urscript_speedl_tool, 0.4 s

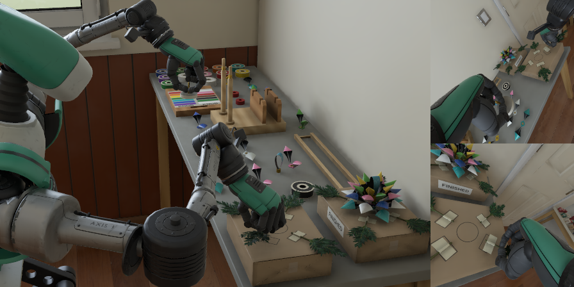R 96 683 1049, 0 100 0, 92 0 -40, 0, tips 18 38 107, 20 51 108, 7 45 64, -10 42 58, -22 41 52. L -61 500 1381, 10 99 -2, -95 10 31, 0, tips 18 -38 106, 19 -52 108, 7 -44 66, -10 -42 59, -22 -41 53. Base. Camera 774, 0 42 91, 100 0 0

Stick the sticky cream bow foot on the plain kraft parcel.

speedl(in_tool([0.005, 0.008, 0.044, 0.00, 0.00, -0.02]), a=5) # right
rq_move(255) # right
set_thumb([0.000, 0.000, 0.000]) # right
set_index([0.000, 0.000, 0.000]) # right
set_middle([0.000, 0.000, 0.000]) # right
set_ring([0.000, 0.000, 0.000]) # right
set_little([0.000, 0.000, 0.000]) # right
speedl(in_tool([0.000, 0.000, 0.000, 0.00, 0.00, 0.00]), a=5) # left
rq_move(255) # left
set_thumb([0.000, 0.000, 0.000]) # left
set_index([0.000, 0.000, 0.000]) # left
set_middle([0.000, 0.000, 0.000]) # left
set_ring([0.000, 0.000, 0.000]) # left
set_little([0.000, 0.000, 0.000]) # left
set_base([0.000, 0.000, 0.000])
